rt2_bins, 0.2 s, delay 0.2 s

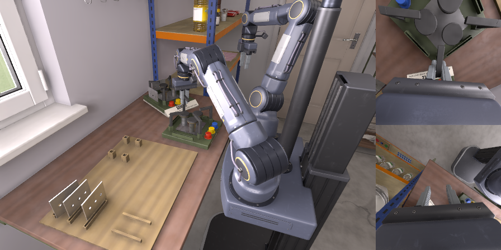R 191 -484 1113, 0 0 -100, -58 82 0, 40. L 435 -235 977, 1 0 -100, 77 64 0, 11. Base. Camera 112 713 1482, 26 -80 -54, -95 -31 2

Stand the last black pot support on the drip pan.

0 128 128 128 128 128 128 162 127 128 126 128 128 128 255 128 128 128
